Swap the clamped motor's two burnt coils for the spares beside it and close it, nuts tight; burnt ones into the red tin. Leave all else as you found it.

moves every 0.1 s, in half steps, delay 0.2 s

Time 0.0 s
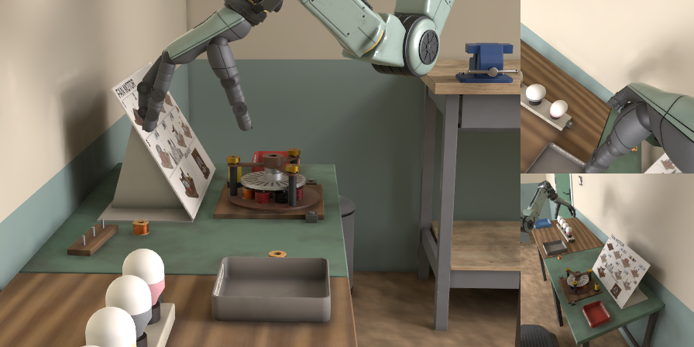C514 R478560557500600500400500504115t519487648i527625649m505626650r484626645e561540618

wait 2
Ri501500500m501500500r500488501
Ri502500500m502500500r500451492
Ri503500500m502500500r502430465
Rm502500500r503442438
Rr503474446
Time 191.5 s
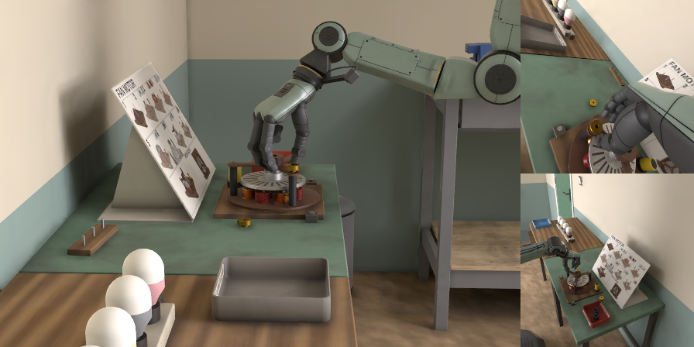C514 R512603670501600500411500454036t516528649i530583650m508583650r486548580e618560665

Rt502503500
Rt500501500
hold
hold
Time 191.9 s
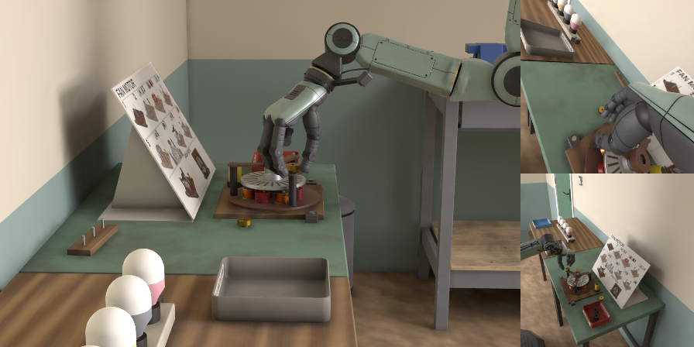C514 R516603662500600500411500454033t520530648i530583650m508583650r486548580e623561663

R502498498
R502500498
hold
hold
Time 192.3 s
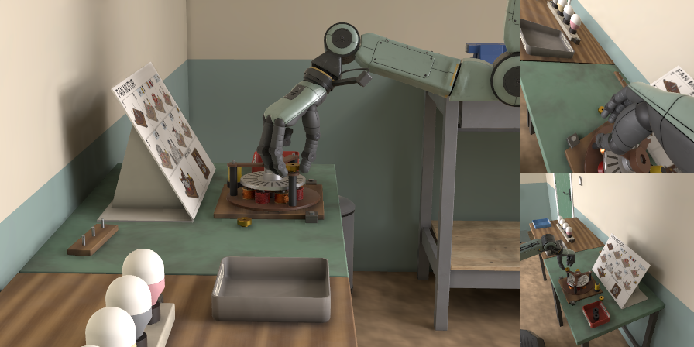C514 R516603662500600500411500454033t520530649i530583650m508583650r486548580e623561663

hold
hold
R525500513
R542500532
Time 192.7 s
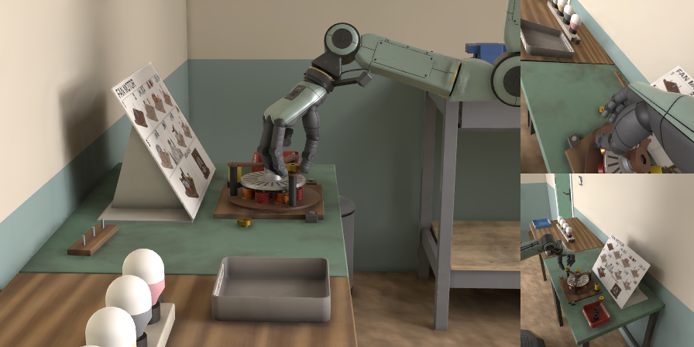C514 R516603662500600500411500454033t520530649i530583650m508583650r486548580e624561663

R513500561
R472500576
R447502546m499492498
R446502497
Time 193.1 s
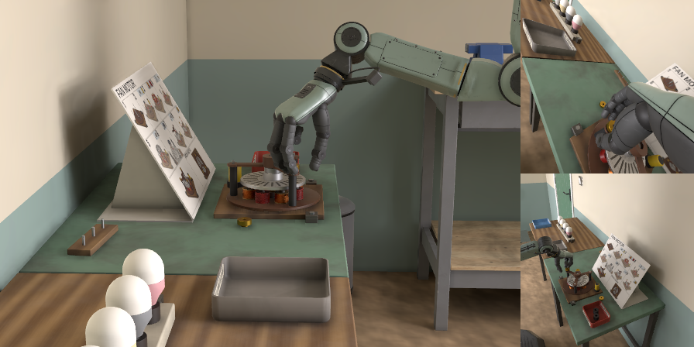C514 R521603669499600499412499453037t520530649i530583650m509590651r486548580e626561662

R486500446i500497500m500499500
R532498421i500499500m500501500
R557498451
R552498503t506507500i500501500
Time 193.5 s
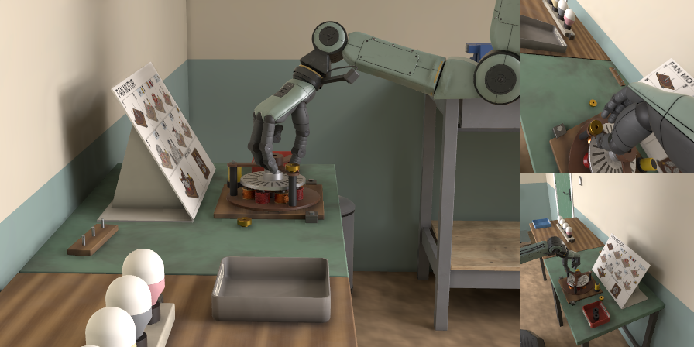C514 R512604670501600500411500454035t516528649i531582650m508582649r486548580e618560665

R511502557t502502500
R469504581t501500500
R445504549t499499500m499493499
R448500495i499494499m499496500
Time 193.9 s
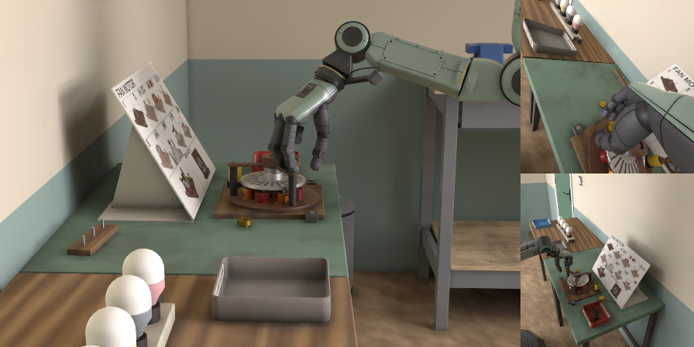C514 R521603668499600500412499453036t520530649i531583650m509589651r486548580e626561662

R490498443m500499500
R534498421i500499500
R555498453t504502500
R550498505t506507499
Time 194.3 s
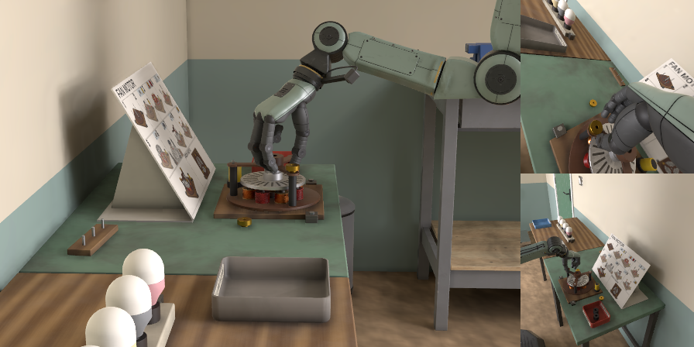C514 R513603670501600500411500454036t516527649i531583650m508582650r486548580e618560665

R510502557t501502500
R468502579
R445504549
R448502497m499497499
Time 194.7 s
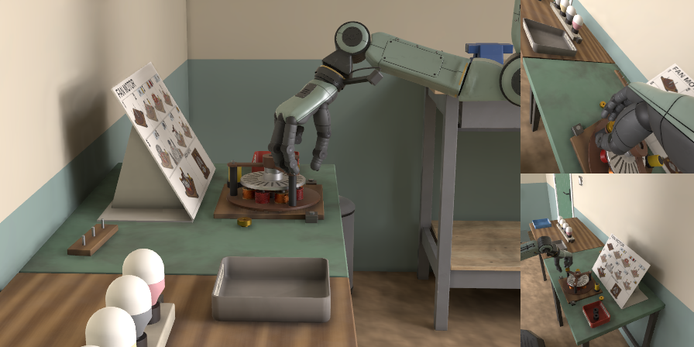C514 R521603668499600500412499453036t520530649i531582650m510589651r486548580e626561662

R488498445
R532498421
R557500451
R552500505t506507499
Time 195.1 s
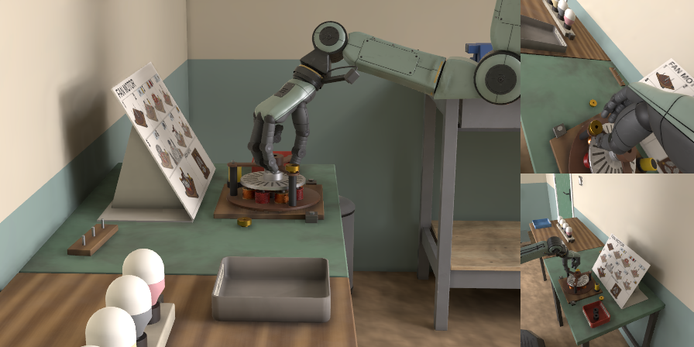C514 R512603670501600500411500454035t516528649i531583650m508583649r486548580e618560665

R510500557t502502499
R466502579
R445504549t499499500
R449502499
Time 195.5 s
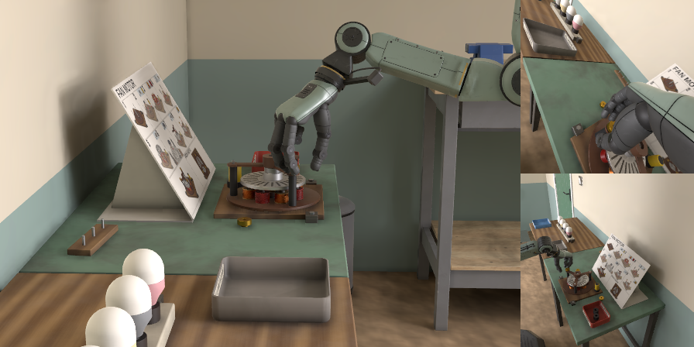C514 R521603668499600500412499453036t520530648i531583650m509589651r486548580e626561662

R488498445
R531498419
R557498451
R552498505t506507500
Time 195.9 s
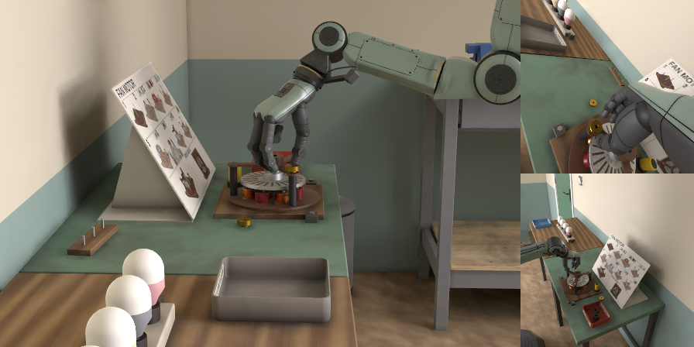C514 R512604670501600500411500454036t516528648i531583650m508583649r486548580e618560665

R510502557t502502500
R467502581t500501500
R446504551m499493499
R447500499
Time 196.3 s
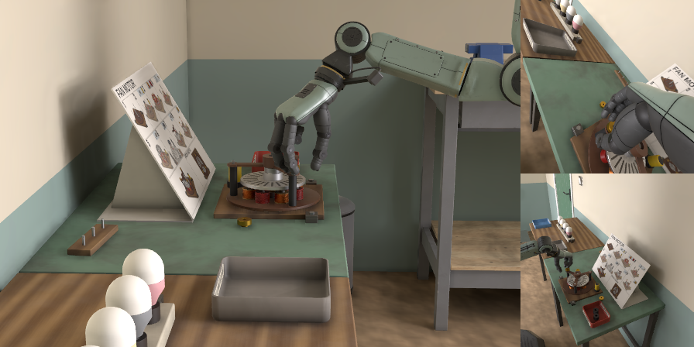C514 R521603668499600500412499453037t520530649i531583650m509589651r486548580e626561662

R488498445
R532498421
R557498451t504502500m500501500
R554500502t508507500
